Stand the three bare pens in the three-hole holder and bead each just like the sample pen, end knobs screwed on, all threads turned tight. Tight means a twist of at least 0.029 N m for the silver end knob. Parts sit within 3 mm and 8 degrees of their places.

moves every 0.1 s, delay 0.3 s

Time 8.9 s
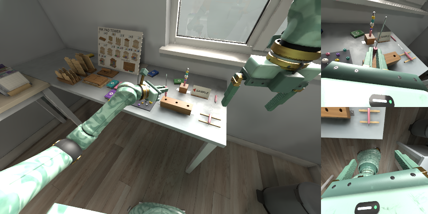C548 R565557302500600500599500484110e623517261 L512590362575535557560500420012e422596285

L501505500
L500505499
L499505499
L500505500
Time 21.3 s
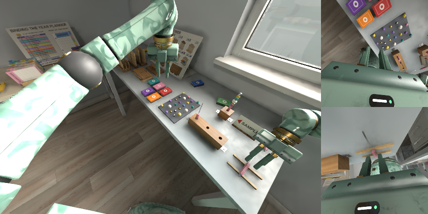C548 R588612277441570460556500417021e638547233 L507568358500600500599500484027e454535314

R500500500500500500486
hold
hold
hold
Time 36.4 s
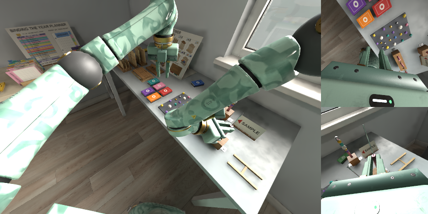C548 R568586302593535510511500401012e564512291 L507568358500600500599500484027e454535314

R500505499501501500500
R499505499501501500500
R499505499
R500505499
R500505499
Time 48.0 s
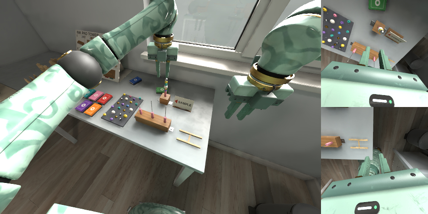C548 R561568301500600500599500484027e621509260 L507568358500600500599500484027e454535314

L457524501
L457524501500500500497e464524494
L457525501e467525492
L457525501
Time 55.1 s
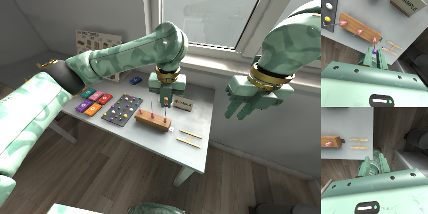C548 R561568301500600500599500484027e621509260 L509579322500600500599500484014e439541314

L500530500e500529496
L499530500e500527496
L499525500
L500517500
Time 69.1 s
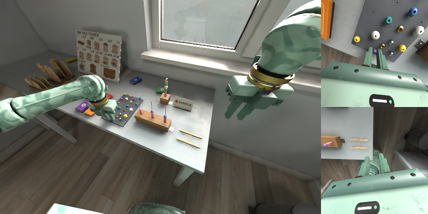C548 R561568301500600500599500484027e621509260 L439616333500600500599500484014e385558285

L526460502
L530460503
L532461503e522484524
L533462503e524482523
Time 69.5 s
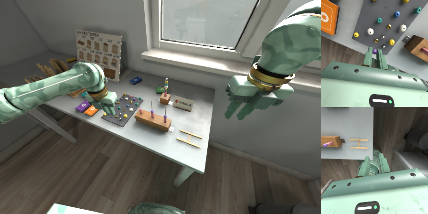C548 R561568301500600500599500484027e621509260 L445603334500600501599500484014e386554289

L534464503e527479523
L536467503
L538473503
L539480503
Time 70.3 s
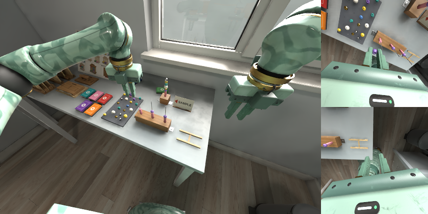C548 R561568301500600500599500484027e621509260 L476576337499600500599501484014e412536308

hold
L500500499
hold
L499501497
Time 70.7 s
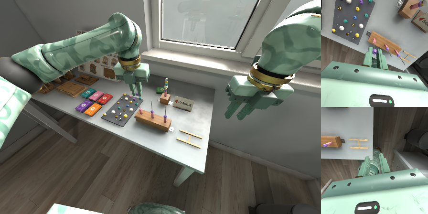C548 R561568301500600500599500484027e621509260 L480577337500600500599500484014e414536309

L499502493
L499504493
L499505497499500500500
L499505501
L500506502e501509500
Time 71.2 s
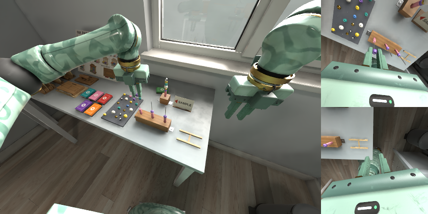C548 R561568301500600500599500484027e621509260 L479577336500600501599500484014e414537309

L500512501
L500522500
L500529500
L500531500
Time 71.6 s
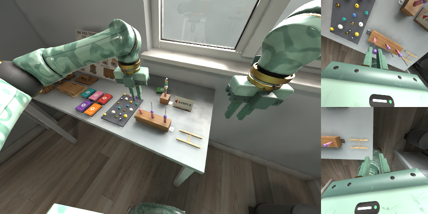C548 R561568301500600500599500484027e621509260 L479581336500600499599500484014e414541309

L500527500
L500520500
L500512500
hold
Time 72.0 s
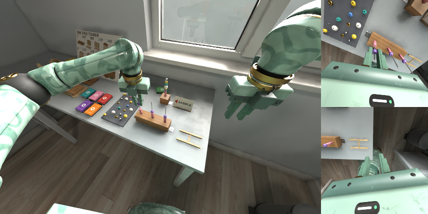C548 R561568301500600500599500484027e621509260 L479592336500600499599500484014e413547308

hold
L500500499500500500510
L500500499500500500507
hold
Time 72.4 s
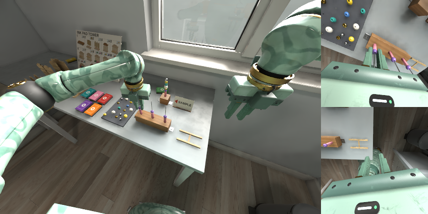C548 R561568301500600500599500484027e621509260 L479598336500600500599500484014e413551308

hold
L499497500
L499487500
L500474499e500486503
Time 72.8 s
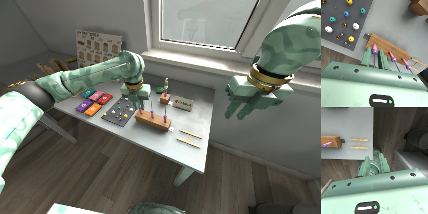C548 R561568301500600500599500484027e621509260 L479598336500600500599500484021e413551308

L501462499
L500454500
L495450501
L489454503
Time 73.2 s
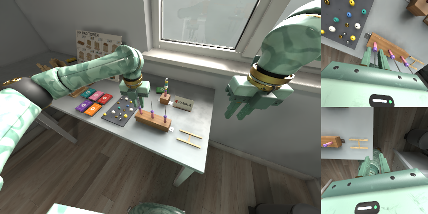C548 R561568301500600500599500484027e621509260 L479592336500600500599500484021e413548308

L478472509
L469494514e483503492
L467518515
L472534513
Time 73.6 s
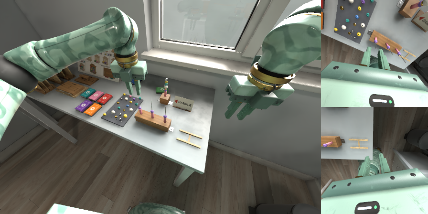C548 R561568301500600500599500484027e621509260 L476570337500600500599500484021e411532308

L477542511
L480544509
L480545508
L481545508501500500500e493532489
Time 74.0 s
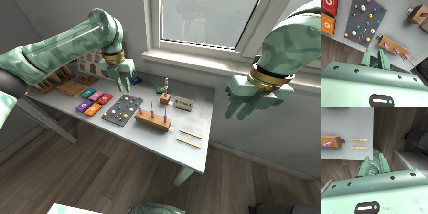C548 R561568301500600500599500484027e621509260 L463580343500600499599500484021e404542304

L485543507
L489539505
L494530502
L498519501
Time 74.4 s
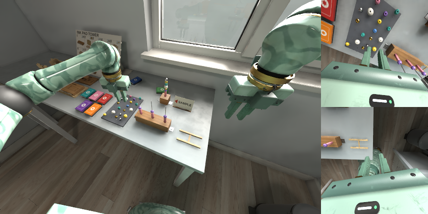C548 R561568301500600500599500484027e621509260 L455600347500600499599500484021e401556300

L500509500
hold
hold
hold
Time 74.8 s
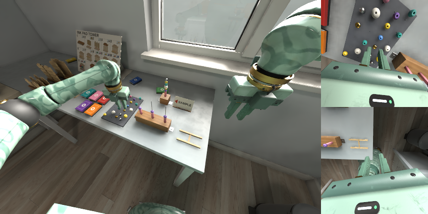C548 R561568301500600500599500484027e621509260 L453611349500600499599500484021e401561298

hold
hold
hold
L500498500
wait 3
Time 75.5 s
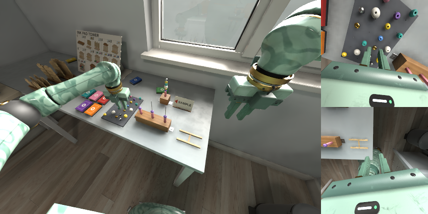C548 R561568301500600500599500484027e621509260 L453612348500600500599500484021e401561298

L500507499
L500513499
L500513500
L500509500
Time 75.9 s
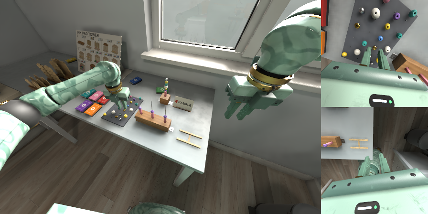C548 R561568301500600500599500484027e621509260 L453612349500600500599500484021e401561298

L500505500
hold
L500500499
L500499499500500500488
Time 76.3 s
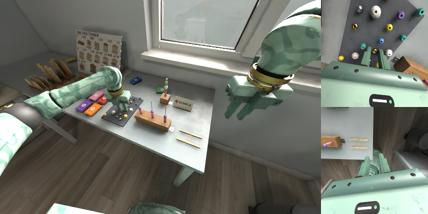C548 R561568301500600500599500484027e621509260 L453617349500600500599500484021e401564298

hold
hold
hold
hold
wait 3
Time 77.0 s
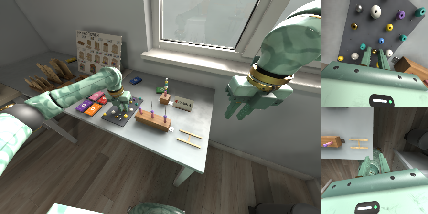C548 R561568301500600500599500484027e621509260 L453617349500600500599500484021e401564298

L500497499
L500487499
L502474499
L507461497
L512454494
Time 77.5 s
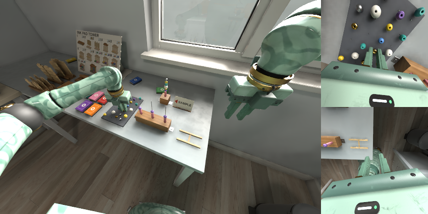C548 R561568301500600500599500484027e621509260 L453615348500600500599500484012e401563298

L516451492
L520453491
L526456488
L531461486e517475513
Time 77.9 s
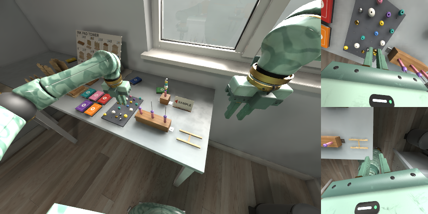C548 R561568301500600500599500484027e621509260 L456599347500600500599500484012e401555300

L537468484e522479514
L542476482e527481514
L545485480
L547492479
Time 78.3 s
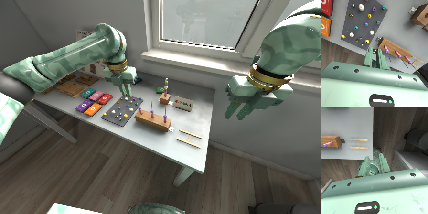C548 R561568301500600500599500484027e621509260 L471579341500600500599500484012e409541307

L547498479
L547500480e537496510
L545500481e537498508
L541501482e534499505
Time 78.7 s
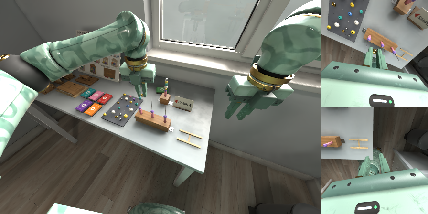C548 R561568301500600500599500484027e621509260 L488575333499600500599501484012e419536311

L530503487
L518504492
L507503496
hold
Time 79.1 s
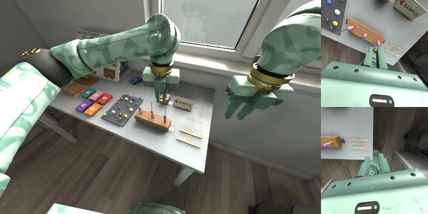C548 R561568301500600500599500484027e621509260 L506576325499600500599501484012e435534314

hold
hold
L500502496
L500504493
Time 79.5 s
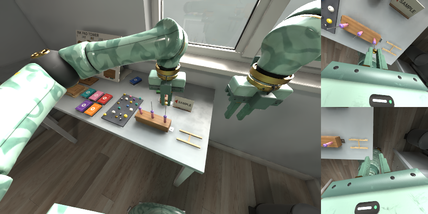C548 R561568301500600500599500484027e621509260 L509577324500600500599500484012e439535314

L500505495
L499505499
L499509501
L500515501
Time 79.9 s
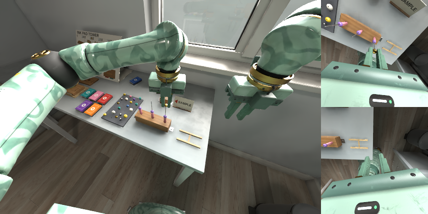C548 R561568301500600500599500484027e621509260 L509579322500600500599500484012e438535314

L500524501
L500530501e500526499
L499527500e499525499
L500519499
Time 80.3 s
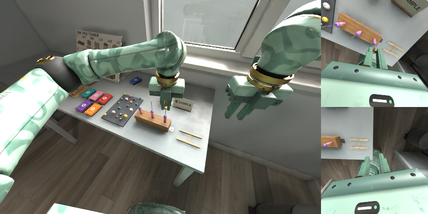C548 R561568301500600500599500484027e621509260 L509584323500600500599500484012e438538314

L500509499
hold
hold
L500500500
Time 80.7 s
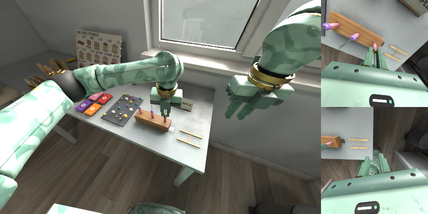C548 R561568301500600500599500484027e621509259 L509594322500600500599500484012e438547314

L500500500500500500510
L500500499500500500509
hold
L500499500
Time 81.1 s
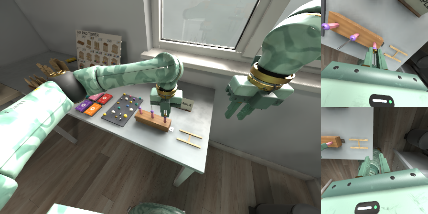C548 R561568301500600500599500484027e621509260 L509594323500600500599500484012e438548314

L500497500
L500487499
L499474499
L499461500
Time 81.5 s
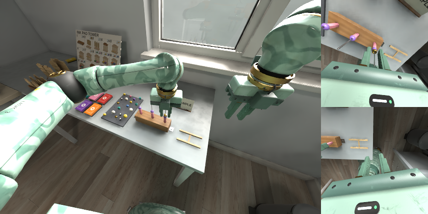C548 R561568301500600500599500484027e621509260 L509594323500600500599500484021e438548314

L496454502e499467500
L487455507e491470498
L476462513e481474496
L466474519e474484495
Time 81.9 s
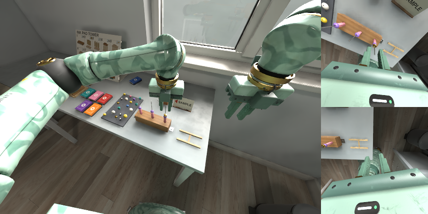C548 R561568301500600500599500484027e621509260 L509582323500600500599500484021e438539314

L460484523e470494494
L457495524e470503494
L457503524e471509493
L458512523e473515493
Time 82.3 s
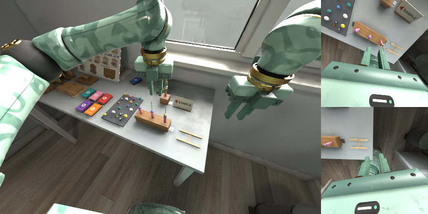C548 R561568301500600500599500484027e621509260 L497568330500600500599500484021e430529313

L460518523e476519493
L462525522e478524492
L464529521e482525492
L465531519e484525491
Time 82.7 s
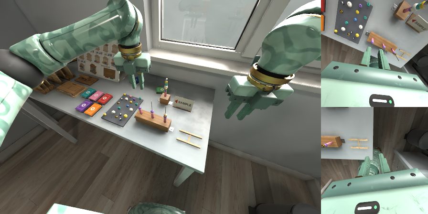C548 R561568301500600500599500484027e621509260 L479570340501600500599499484021e418532310

L466531519e486525491
L466531519e488524491
L466532519e491523492
L467532519
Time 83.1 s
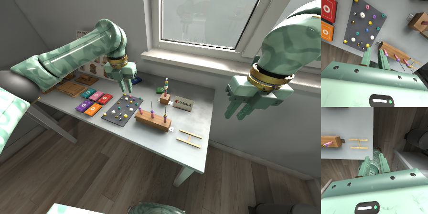C548 R561568301500600500599500484027e621509260 L464583350500600499599500484021e409543307

L468532519501500500497
L471533516
L478532513
L488526508
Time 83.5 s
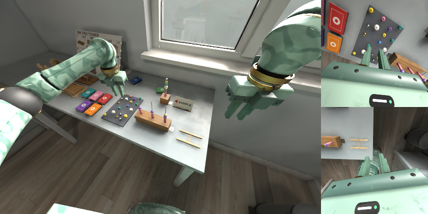C548 R561568301500600500599500484027e621509260 L447599359500600499599500484019e404555303

L496517503
L500508501
hold
hold
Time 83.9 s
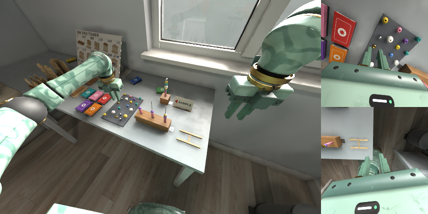C548 R561568301500600500599500484027e621509260 L441610363500600499599500484018e405560301

hold
L500500499
L500501499
L500506499
L500512499
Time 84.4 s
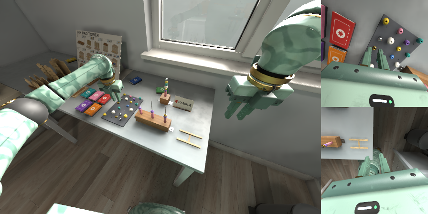C548 R561568301500600500599500484027e621509260 L441611363500600500599500484018e405561301

L500512499
L500509499
L500504500
L500501500
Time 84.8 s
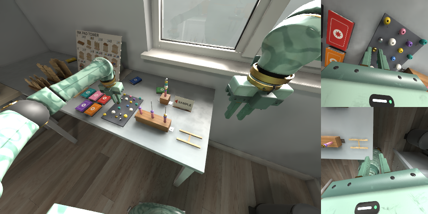C548 R561568301500600500599500484027e621509260 L441615363500600500599500484018e405563300

hold
L500499499500500500491
hold
hold
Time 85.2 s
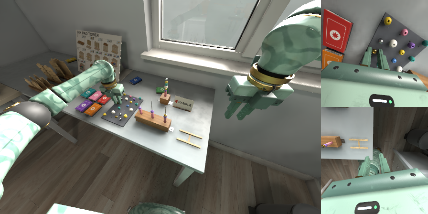C548 R561568301500600500599500484027e621509260 L441617363500600500599500484018e405564300

hold
L500497500500500500497
L501486499500500500505
L505474496
L516466490
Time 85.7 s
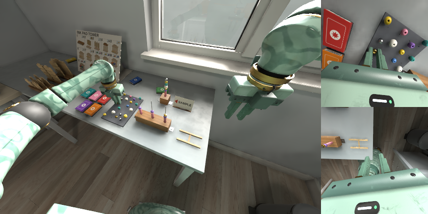C548 R561568301500600500599500484027e621509260 L441616363500600500599500483012e405564300

L528463484
L535464480
L537465478
L537466478
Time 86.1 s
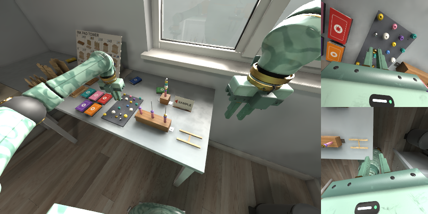C548 R561568301500600500599500484027e621509260 L446605360500600500599500484012e404560301

L538467478
L539468477
L540470477e519479511
L542474476e524481512
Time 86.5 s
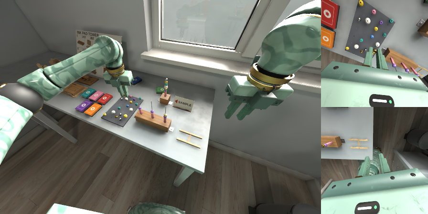C548 R561568301500600500599500484027e621509260 L461591351500600501599500484012e407551305

L544480475e526482511
L543486475e527485510
L539492477e526489508
L529499483e521496506
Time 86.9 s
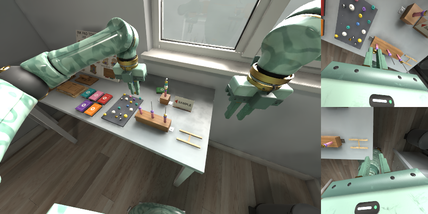C548 R561568301500600500599500484027e621509260 L479579342500600500599500484012e414542309

L518503489
L508503495
hold
hold
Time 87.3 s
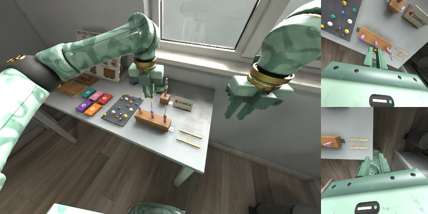C548 R561568301500600500599500484027e621509260 L494577333500600500599500484012e426537313

hold
L500502495
L499504491
L499505494
L499506499
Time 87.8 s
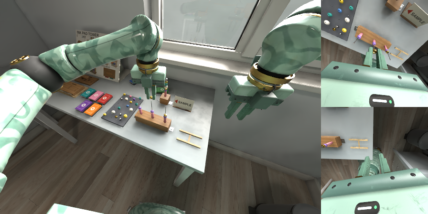C548 R561568301500600500599500484027e621509260 L494577332500600500599500484012e426537313

L500510501
L500514500
L500523499
L500530498e499525498
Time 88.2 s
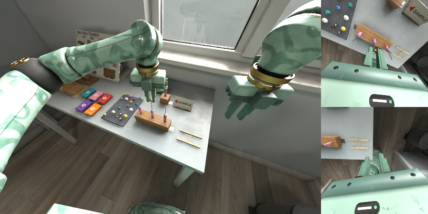C548 R561568301500600500599500484027e621509260 L494580330500600500599500484012e425539313

L500527498e500524497
L500519498
L500509498
L500503499
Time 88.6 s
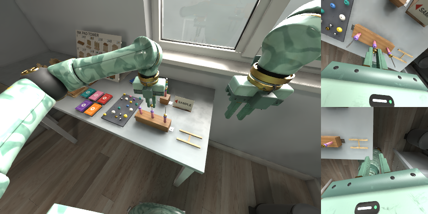C548 R561568301500600500599500484027e621509260 L494589330500600500599500484012e425546312

L500500500
hold
L500500499500500500510
L500500499500500500509
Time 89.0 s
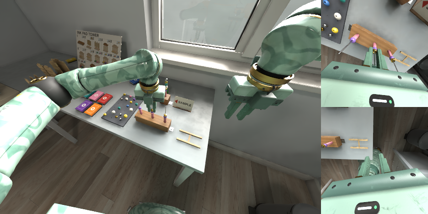C548 R561568301500600500599500484027e621509260 L494595330500600500599500484012e425551312

hold
hold
L500497500
L500486500
